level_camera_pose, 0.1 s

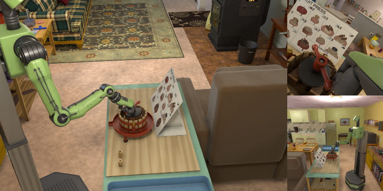R -107 1090 1403, 2 100 6, 99 -3 13, 0, tips 21 44 80, 17 48 125, 6 43 75, -10 41 66. Base. Camera 1292, -1 57 82, 100 1 0
R473773601502600506599497513000t500500500i500500500m500500500r500500500 B500500500

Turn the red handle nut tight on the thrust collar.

R473772601502600506599497513000t500501500i500497499m501500500
